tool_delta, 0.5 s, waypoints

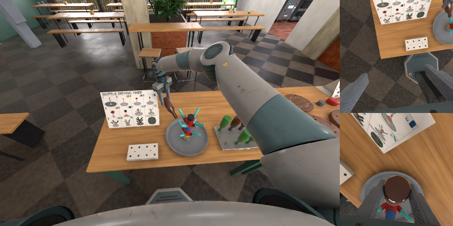R -28 570 575, 12 99 -11, 66 0 75, 52. L -384 94 288, 0 100 0, 100 0 7, 128. Base. Camera 817, 0 77 64, 100 0 0

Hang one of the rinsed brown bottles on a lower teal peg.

R486502523499500500486 L500500499500500500500 B501500500
